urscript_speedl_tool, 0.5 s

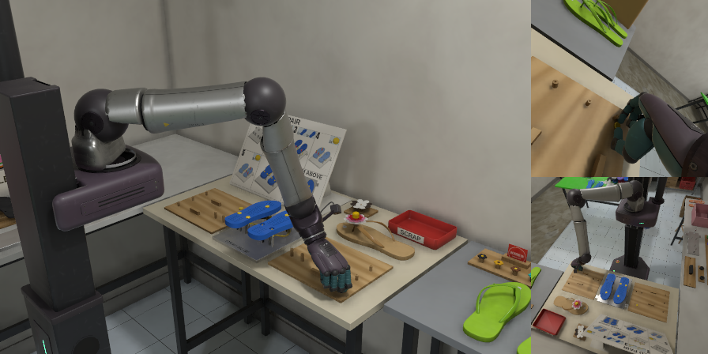R 150 803 1170, 0 100 -1, 62 -1 -79, 2, tips 17 33 107, 18 57 109, 7 44 74, -10 40 66, -21 39 59. Base. Camera 800, -1 38 92, 100 3 0

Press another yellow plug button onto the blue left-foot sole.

speedl(in_tool([0.000, 0.000, 0.000, 0.00, 0.00, 0.00]), a=5)
rq_move(255)
set_thumb([0.002, 0.007, -0.003])
set_index([0.002, -0.006, -0.003])
set_middle([0.000, 0.000, -0.009])
set_ring([0.000, 0.000, -0.011])
set_little([0.001, 0.000, -0.009])
set_base([0.000, 0.000, 0.000])
